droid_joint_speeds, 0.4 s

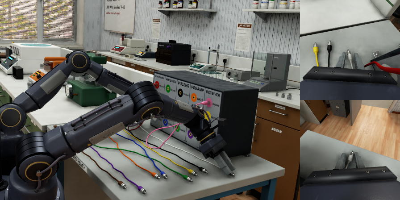R joints 8 55 23 64 -89 74 -79, 681 -334 18, 32 -63 -71, -89 -45 0, 29. L joints -8 54 3 67 -73 72 -71, 654 279 17, 26 66 -71, 93 -36 0, 27. Torso joints 437. Base. Camera -159 -1134 496, 52 83 -22, 85 -52 7

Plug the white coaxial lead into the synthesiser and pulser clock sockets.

[0.00, 0.01, 0.00, -0.01, 0.00, -0.01, 0.00, 0.73, 0.00, 0.01, 0.00, -0.01, 0.00, 0.00, 0.00, 1.00, 0.000, 0.000, 0.000, 0.000]
